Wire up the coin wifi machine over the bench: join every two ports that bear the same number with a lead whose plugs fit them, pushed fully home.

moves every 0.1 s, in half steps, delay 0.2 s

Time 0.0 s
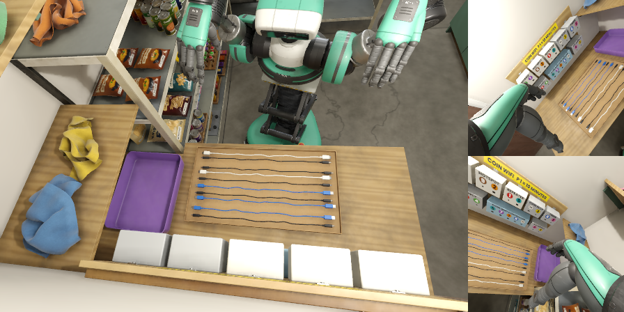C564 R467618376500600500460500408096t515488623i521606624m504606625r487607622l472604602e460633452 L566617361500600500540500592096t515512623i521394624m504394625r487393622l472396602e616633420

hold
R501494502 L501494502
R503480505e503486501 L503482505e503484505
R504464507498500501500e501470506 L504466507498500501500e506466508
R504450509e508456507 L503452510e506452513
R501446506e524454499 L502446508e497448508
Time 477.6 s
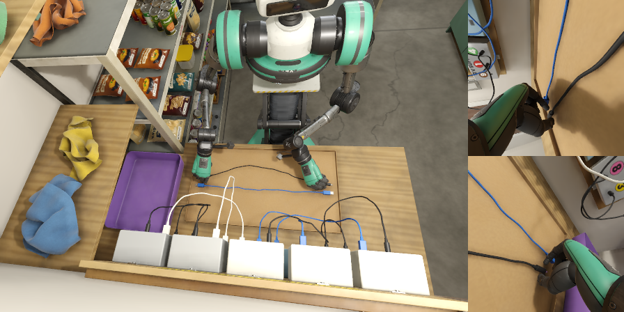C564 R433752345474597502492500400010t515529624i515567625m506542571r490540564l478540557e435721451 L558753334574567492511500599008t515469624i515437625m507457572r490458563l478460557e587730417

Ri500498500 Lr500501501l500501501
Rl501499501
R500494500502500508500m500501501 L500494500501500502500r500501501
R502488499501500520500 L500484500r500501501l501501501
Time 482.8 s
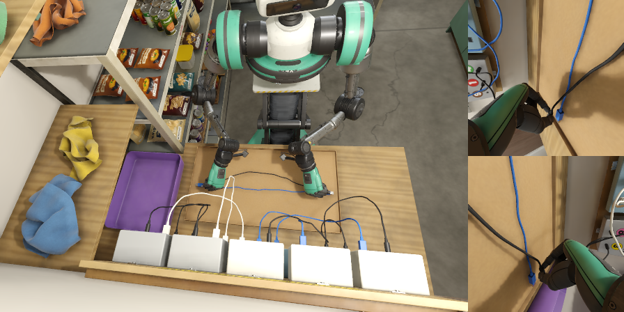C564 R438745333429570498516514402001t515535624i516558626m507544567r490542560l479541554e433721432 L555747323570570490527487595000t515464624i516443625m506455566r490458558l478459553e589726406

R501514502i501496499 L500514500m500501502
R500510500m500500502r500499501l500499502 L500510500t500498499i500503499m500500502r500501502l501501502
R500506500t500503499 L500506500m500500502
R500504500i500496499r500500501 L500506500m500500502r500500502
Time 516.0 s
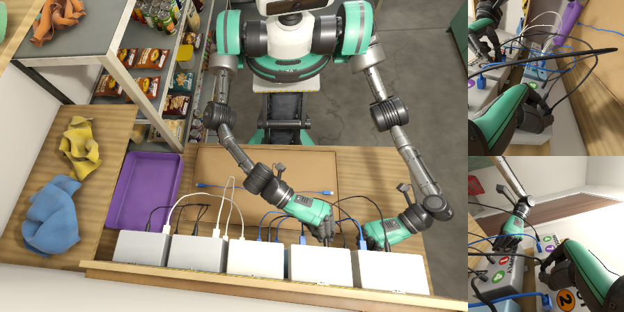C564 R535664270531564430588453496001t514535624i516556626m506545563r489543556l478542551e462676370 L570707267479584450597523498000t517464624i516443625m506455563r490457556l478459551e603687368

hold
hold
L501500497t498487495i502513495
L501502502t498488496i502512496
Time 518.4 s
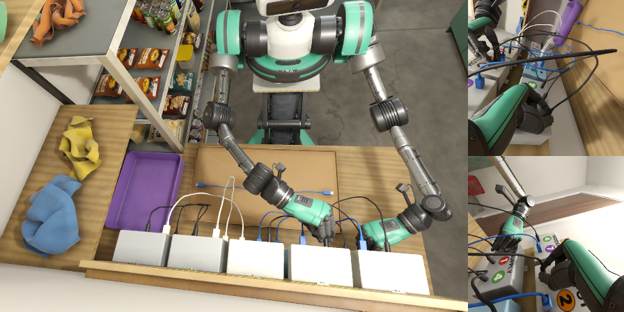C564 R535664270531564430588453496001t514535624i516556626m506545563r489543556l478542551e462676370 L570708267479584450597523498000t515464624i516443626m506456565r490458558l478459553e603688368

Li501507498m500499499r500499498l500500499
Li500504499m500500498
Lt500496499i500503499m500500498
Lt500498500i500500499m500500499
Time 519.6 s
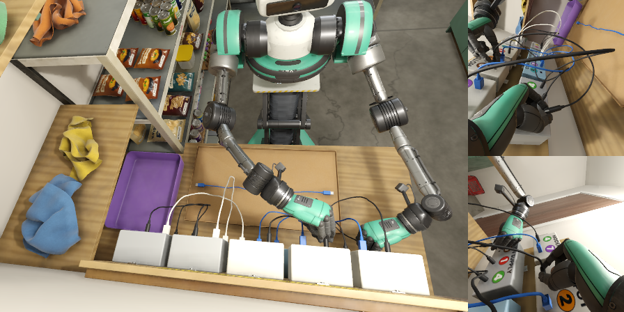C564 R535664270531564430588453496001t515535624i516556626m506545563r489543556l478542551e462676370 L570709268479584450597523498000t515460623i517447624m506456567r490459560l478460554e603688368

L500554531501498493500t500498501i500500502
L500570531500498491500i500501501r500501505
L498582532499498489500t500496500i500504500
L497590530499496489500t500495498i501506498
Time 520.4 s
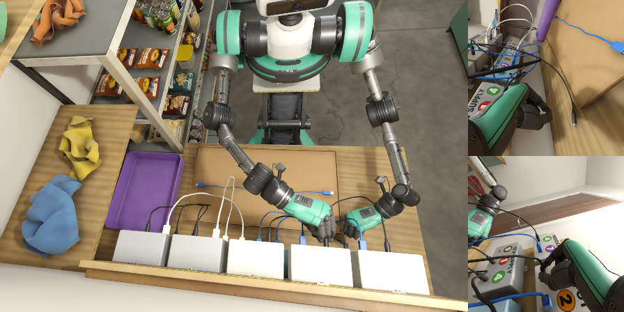C564 R535664270531564430588453496001t515535624i516556626m506545563r489543556l478542551e462676370 L570735281490585448599512501000t515458624i517448626m506457573r490460565l479461558e608706383

L499500498t501495499r500499498
Lt500497499i500499500m500499500r500499500l500499500
R499500498 Lm500500502r500500502l500500502
Ri503486495 L501500497t500497499m500500503r500500503
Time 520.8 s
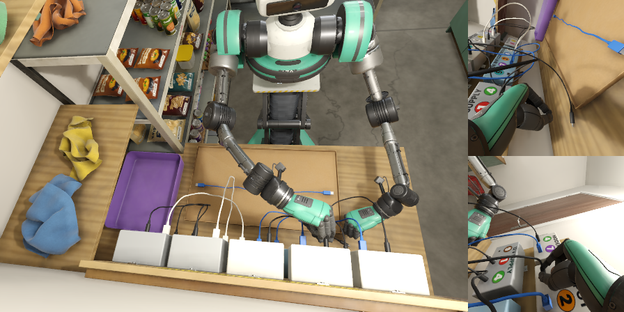C564 R535664270531564430588453496001t515535624i516556626m506545563r489543556l478542551e462676370 L570735280491585448599511501000t515461625i517450625m506457569r490459561l478461556e608706383

Lm500500503r500500503l500501503
Lr500500502
Lm500500502
Lr500500501
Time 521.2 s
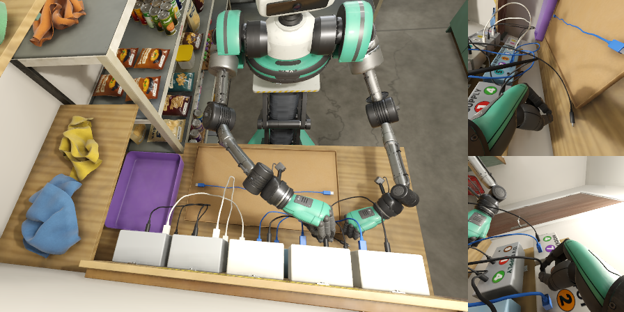C564 R535664270531564430588453496001t514535624i517556626m506545563r489543556l478542551e462676370 L570735280491585448599511501000t515461625i517450625m506456573r490459565l478461559e608706383

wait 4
Li500498500
hold
Rt501515496 Lt500497499
hold
hold
Li500499500
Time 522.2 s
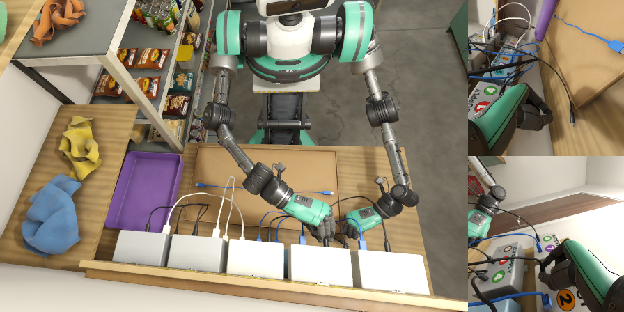C564 R535664270531564430588453496000t514535624i518556626m506545563r489543556l478542551e462676370 L570735280491585448599511501000t515461625i517450625m506457574r490459566l478461559e608706383

Lt500496499
hold
hold
Lt500497499
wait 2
Rt502515495
Lt500496499
hold
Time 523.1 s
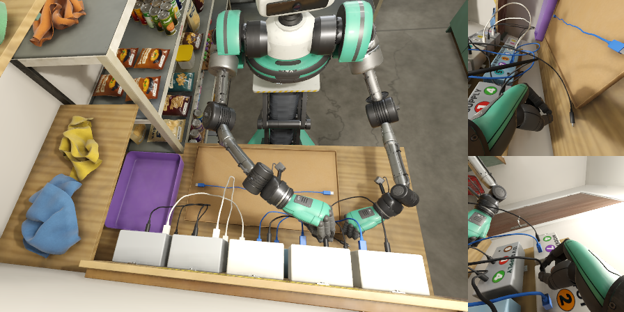C564 R535664270531564430588453496000t515535625i518556626m506545563r489543556l478542551e462676370 L570735280491585448599511501000t515461625i518450625m506457574r490459566l478461559e608706383

hold
hold
Lt500497499
hold
hold
hold
Lt500496499
hold
hold
Lt500497499
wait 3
Lt500496499
Lm500500499r500500499
hold
hold
Lt500497499
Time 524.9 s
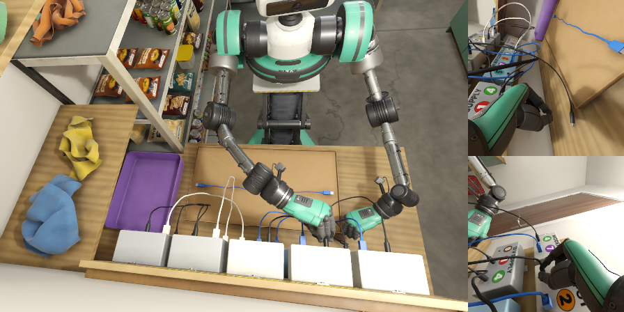C564 R535664270531564430588453496000t515535625i518557626m506545563r489543556l478542551e462676370 L570735280491585448599511501000t515461625i518450625m506456573r490459565l478461559e608706383

hold
Rt503515495
hold
Lt500496499
hold
Ll501500499
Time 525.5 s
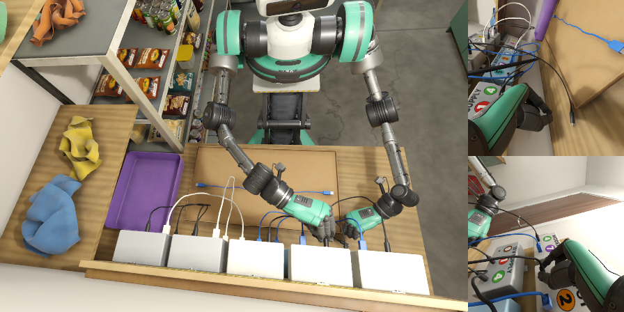C564 R535664270531564430588453496000t516535625i518557626m506545563r489543556l478542551e462676370 L570735280491585448599511501000t515461625i518450625m506457573r490460565l478461559e608706383

hold
Lt500497499
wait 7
R501502497t501517494i501484493
Rt502521492i502480491
R501504497i502479491
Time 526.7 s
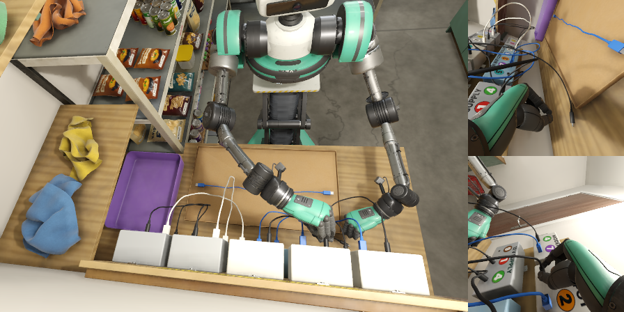C564 R535664270531564430588453496000t517535625i518557626m506545563r489543556l478542551e462676370 L570735280491585448599511501000t515461625i518450625m506457573r490460565l479461559e608706383

R499504494t502521492
R499504494
R502500495
Ri496479490
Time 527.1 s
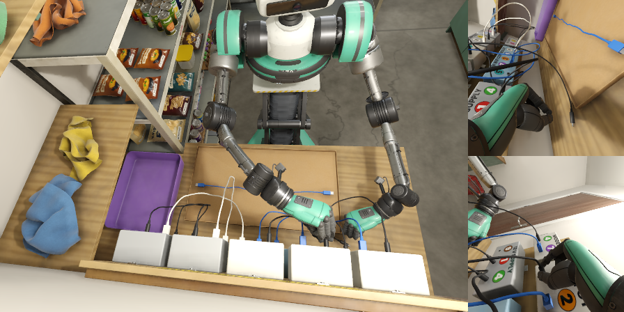C564 R534664269531564430588453496000t517536625i523556626m506545563r489543556l478542551e462676370 L570735280491585448599511501000t515461625i518450625m506457573r490460565l479461559e608706383

R504502496
hold
Rt503522492i501480491
hold
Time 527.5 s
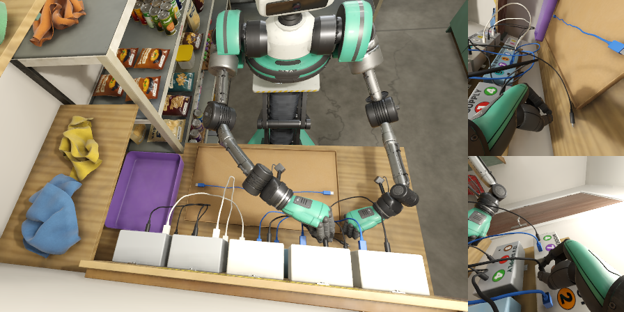C564 R534664269531564430588453496000t517536625i519556626m506545563r489543556l478542551e463676370 L570735280491585448599511501000t515461625i518450625m506457573r490460565l479461559e608706383

hold
hold
hold
hold
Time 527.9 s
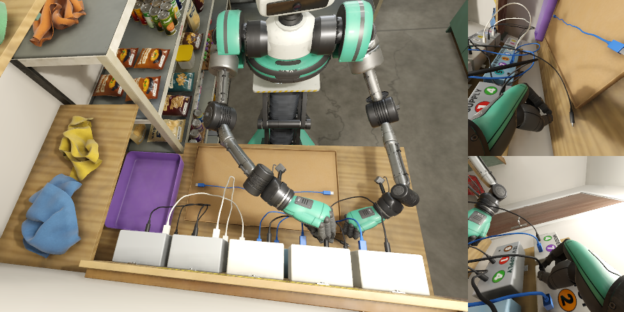C564 R535664269531564430588453496000t517536625i517557626m506545563r489543556l478542551e463676370 L570735280491585448599511501000t515461625i518450625m506457573r490460565l479461559e608706383

hold
hold
hold
Rt501521492
hold
hold
hold
hold
hold
hold
Li500498500
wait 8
Rt500521492
hold
hold
hold
hold
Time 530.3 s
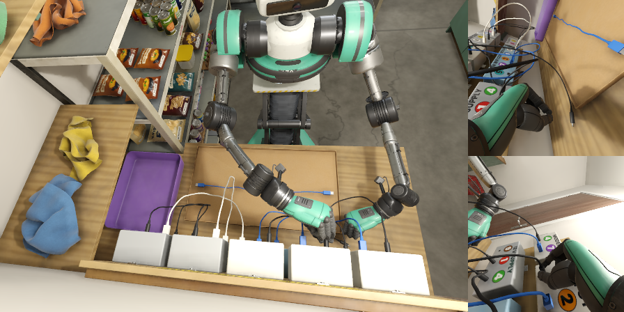C564 R535664269531564430588453496000t517536625i517557626m506545563r489543556l478542551e463676370 L570735280491585448599511501000t515461625i518450625m506457573r490460565l479461559e608706383

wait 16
Rt499521492
hold
hold
hold
hold
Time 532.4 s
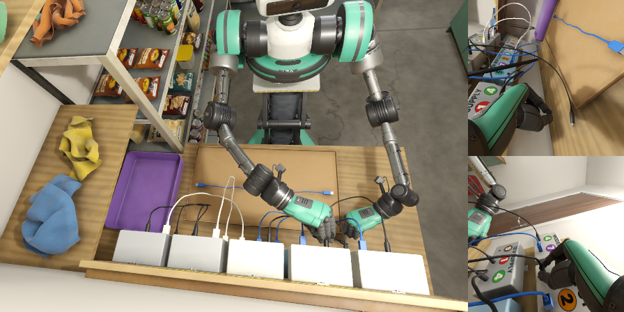C564 R535664269531564430588453496000t516536625i517557626m506545563r489543556l478542551e463676370 L570735280491585448599511501000t515461625i518450625m506457573r490460565l479461559e608706383

hold
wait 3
R499502489t500525490i503475489
R496502484t502532484i505468483
R494504479t502533484i505467482
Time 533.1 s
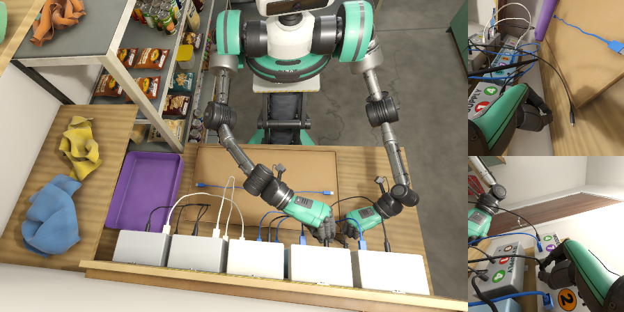C564 R535664269531564430588453496000t516536625i517557626m506545563r489543556l478542551e463676370 L570735280491585448599511501000t515461625i518450625m506457573r490460565l479461559e608706383

R493506477
R493506477
hold
R496502493t502533484
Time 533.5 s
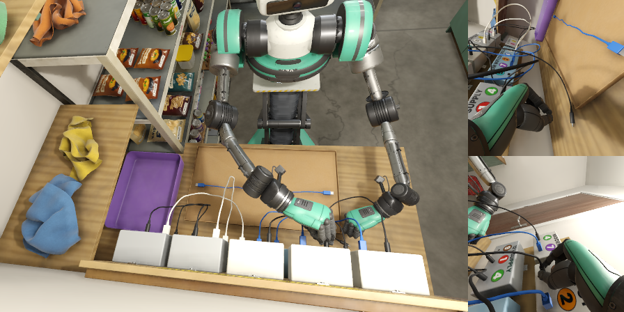C564 R535664268531564430588453496000t517537624i517557626m506545563r489543556l478542551e464675369 L570735281490585448599511501000t515461625i518450625m506457573r490460565l479461559e608706383

R501502502
R501502502
R500500500
hold
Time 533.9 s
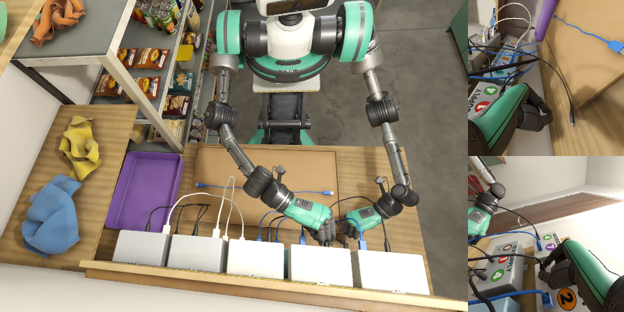C564 R535664268531564430588453496000t516537624i517557626m506545563r489543556l478542551e464675369 L570735280490585448599511501000t515461625i518450625m506457573r490460565l479461559e608706383

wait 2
Rt503527488i505472486m500500499
hold
Rt504530486i506470484
Rt504533484i506467482
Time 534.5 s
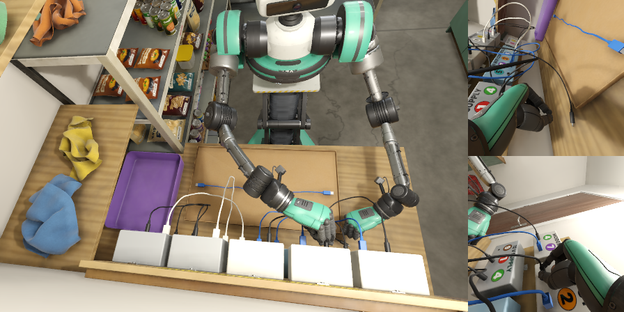C564 R535664268531564430588453496000t516536624i516557626m506545562r489543556l478542551e464676369 L570735280491585448599511501000t515461625i518450625m506457573r490460565l479461559e608706383

Ri507467482
hold
R500500500t503525489i504475488r500501499l500500499
Rt503521492i504479491
Rt502519493i503480492
Rt502516494i503483493
hold
hold
hold
hold
hold
hold
hold
hold
hold
hold
hold
hold
hold
hold
hold
hold
hold
hold
Rt503517494i502484494
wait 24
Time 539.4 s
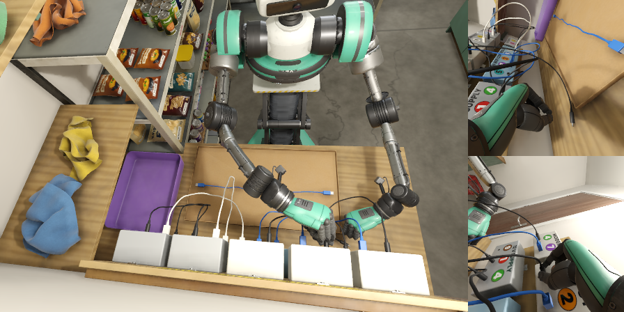C564 R535664268531564430588453496000t516536624i516557626m506545562r490543555l478542550e464676369 L570735280491585449599511501000t515461625i518450625m506457573r490460565l479461559e608706383

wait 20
Rt502509497i501492497 L504516512499494498500t500498499i500497501
Rt499500500i500499500 L508534525498488496500t500504499i499492501r500500501
Rt500499500i500501500 L512546537496482496500t500510499i499486501m500500501l500500501
Rt500498500i500501500 L512544543496476496500t500511500i498487500
R500502500t500498500i500502500 L512536547497470495500t500507500
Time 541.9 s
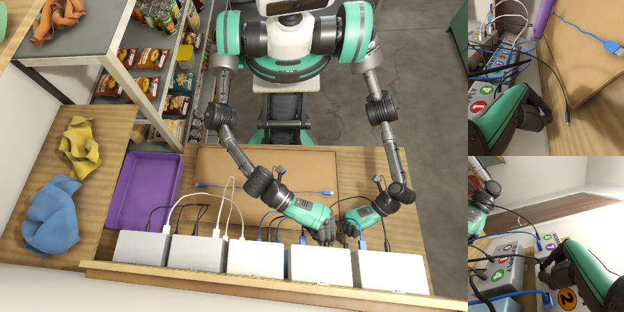C564 R535664268531564430588453496001t516535624i516558626m506545562r490543555l478542550e464676369 L571739283494585448599510505000t515461624i518448626m506457573r490460565l479461559e610709387

R501500502t500497500i499502500 L509524545496468493500i499496499
R498494505t500493500i499509499m500499504r500498504l501498502 L504516536494466492500
R495488507t500493500i500509499r500499503l501498505 L501510529494466492500i499500500
R494490505m500499508r500498507l501499504 L498504523495468494500t500499501
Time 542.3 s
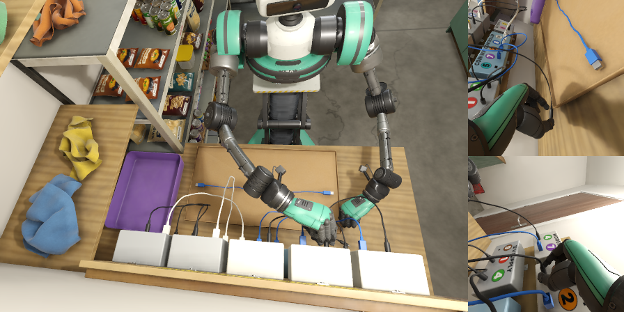C564 R535665268531564430588453496005t516532625i516560626m506545562r490543555l478542550e463676369 L574746292508583446597506524010t515471624i516435626m506456574r490460566l479461559e614716401

Ri500503500m500500505r500499504l500501504 L496502520495468494500
Rm500500503l501499505 L496504515496468493500
Rm500500502r500500502l501499504 L497504508496466493500
Rm500500502r500500502 L496502500496466491500
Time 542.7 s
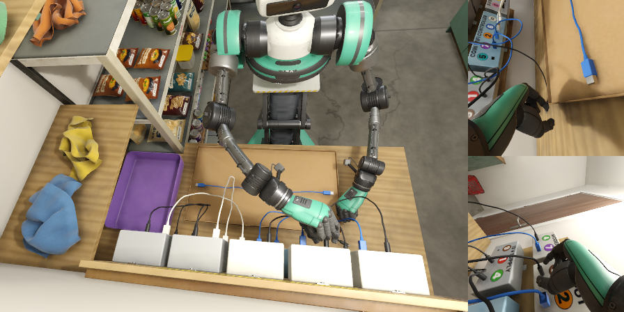C564 R534663269531564430588453496015t516526625i516569625m507543569r490541562l478540555e462676370 L574748297526580446588503547010t515471624i515435626m507456574r490460566l479461559e612721410

Rm500500502r500500502l500500501 L493500495494468492500
Rm500500502r500500502l500500501 L489500487494468492500
Rm500500502 L485502478496466493500
Rm500500502 L480502463496466493500e440500460
